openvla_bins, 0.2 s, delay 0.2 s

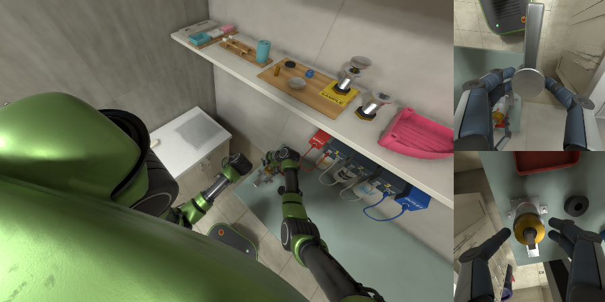R 263 110 942, 5 58 81, 64 61 -47, 61, tips 0 -40 146, 12 39 147, -12 39 147. L 18 138 840, 4 57 82, -68 -59 44, 41, tips 0 29 145, 12 -30 146, -12 -28 146. Base. Camera 976, 0 -53 -85

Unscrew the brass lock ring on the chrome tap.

128 128 128 128 128 128 92 128 131 128 128 125 128 128 125 128 128 128 128 128 128 128 53 128 128 128 128 128 128 128 128 128 128 128 128
